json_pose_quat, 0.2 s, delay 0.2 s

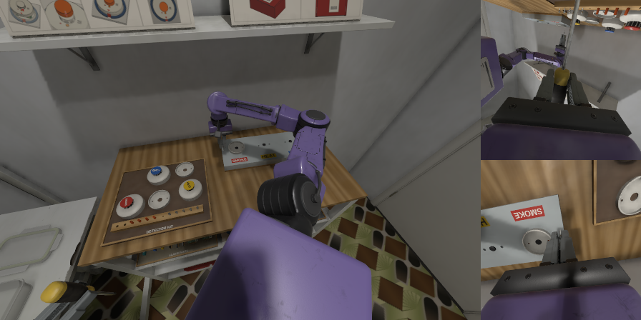R 415 -516 126, 0 1 -100, 78 63 1, 8. L 396 81 194, 0 -100 -6, 100 0 0, 29. Base. Head -62 49. Camera 86 -69 647, 30 -58 -76, -89 -46 0
{"right": {"position": [0.415, -0.516, 0.126], "rotation": [0.001, -0.433, -0.902, -0.004], "gripper": 0.008}, "left": {"position": [0.396, 0.081, 0.194], "rotation": [0.486, 0.512, 0.516, -0.485], "gripper": 0.029}, "base": [0.000, 0.000, 0.000], "head": [-1.091, 0.856]}

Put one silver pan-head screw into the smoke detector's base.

{"right": {"position": [0.406, -0.575, 0.105], "rotation": [-0.002, -0.438, -0.899, -0.001], "gripper": 0.000}, "left": {"gripper": 0.000}}
